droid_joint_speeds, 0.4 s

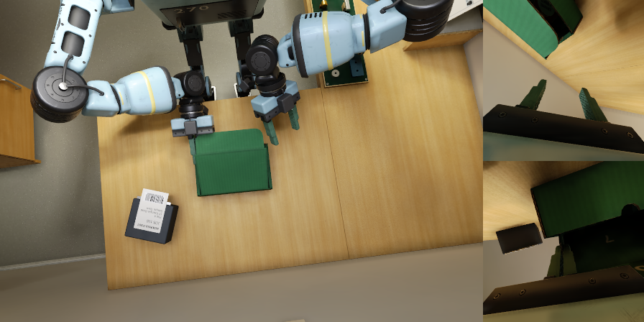R joints 124 17 -130 129 -165 97 135, 503 -95 979, 94 -3 -33, 5 100 6, 2. L joints 139 30 -113 132 -121 91 140, 476 147 1063, 71 21 -67, -48 84 -26, 65. Torso joints 446. Base. Camera 635 16 1827, -13 1 -99, 14 99 0

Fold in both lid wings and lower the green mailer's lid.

[0.00, 0.00, 0.00, 0.00, 0.00, 0.00, 0.00, 0.96, -0.04, -0.15, 0.35, -0.52, 0.72, 0.06, 0.09, 0.41, -0.001, 0.000, 0.000, 0.000]
